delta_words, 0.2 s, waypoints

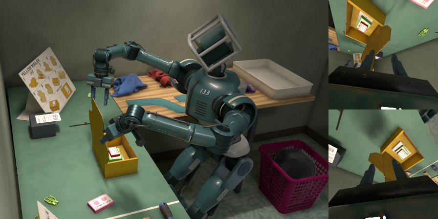R -230 756 1419, -4 98 -22, 98 -1 -22, 49. L -145 752 1123, -47 77 44, -67 2 -74, 48. Base. Camera 991, 4 48 88, 100 -9 0

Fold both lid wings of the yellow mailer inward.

R left 28 up 7 away 3 ccw 8 L right 0 tipaway 0 B500500500
